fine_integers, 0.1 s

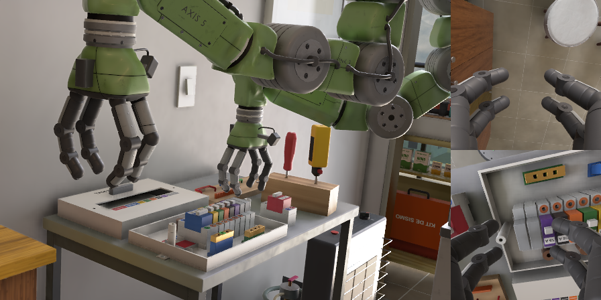R 408 27 950, -1 0 -100, 17 99 -1, 58, tips 18 -37 146, 18 37 147, -18 37 147, -18 -37 146. L 207 643 1125, 0 -1 -100, -99 -11 0, 39, tips 18 28 146, 18 -27 146, -18 -27 146, -18 28 147. Base. Camera -324 1145 1313, 57 -80 -21, -80 -59 8
40754,2707,95016,-2637,-31180,86,5800,1831,-3694,14636,1842,3706,14677,-1842,3672,14698,-1842,-3689,14614,20702,64341,112484,23384,-20915,44,3863,1842,2762,14642,1842,-2701,14637,-1842,-2700,14637,-1842,2752,14658,0,0,0

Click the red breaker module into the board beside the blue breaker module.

40256,-351,95061,-7611,-30337,72,5769,1831,-3721,14633,1842,3696,14684,-1842,3647,14667,-1842,-3721,14617,20702,64359,112467,23385,-20915,40,3843,1842,2771,14640,1842,-2662,14631,-1842,-2661,14631,-1842,2762,14652,4,-16,-2
